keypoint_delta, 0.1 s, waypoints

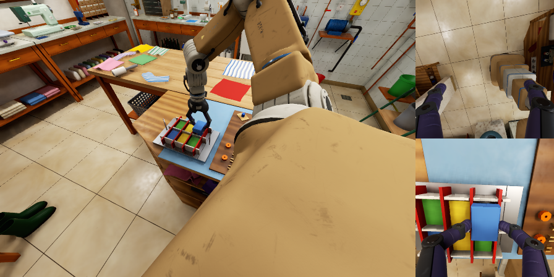R -39 471 478, 0 100 -1, 92 -1 -39, 42, tips 0 -29 146, 0 29 146. L -440 226 -211, 0 100 0, 50 0 87, 126, tips 0 75 146, 0 -74 147. Base. Head -60 50. Camera 566, 0 77 64, 100 0 0

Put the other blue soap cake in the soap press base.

R500513499514500496487500506t500505499i500493499 L500500500499500500499500500 B500500500 E504500
